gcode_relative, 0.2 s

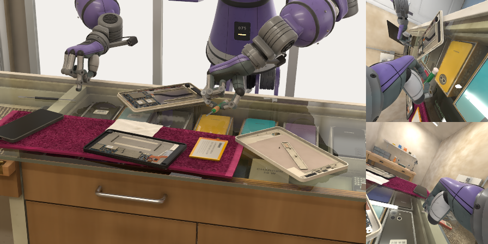R 649 -342 35, 57 -2 -82, 78 -31 55, 0, tips 21 44 80, 18 46 124, 6 43 74, -10 40 66. L 686 15 23, 53 -13 -84, 23 97 0, 2, tips 18 -34 106, 18 -57 108, 6 -44 63, -10 -42 57. Camera 1964 187 538, -90 -18 -39, -20 98 2

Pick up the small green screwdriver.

T2 G91 G1 X0.1 Y0.0 Z4.3 A0.0 B0.0 C0.0 S0.0
T2 M100 (middle) 0.0 0.0 1.1
